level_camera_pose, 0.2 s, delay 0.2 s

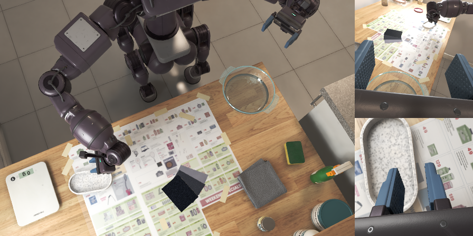R -308 1291 245, -65 75 -12, -20 -1 98, 30. L 375 997 669, -68 7 -73, -73 2 68, 94. Camera 1361, 2 94 33, 100 -2 0
R423823311435575488480499598030 L594749417432507427427502568094

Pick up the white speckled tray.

R422830310435575489483499598030
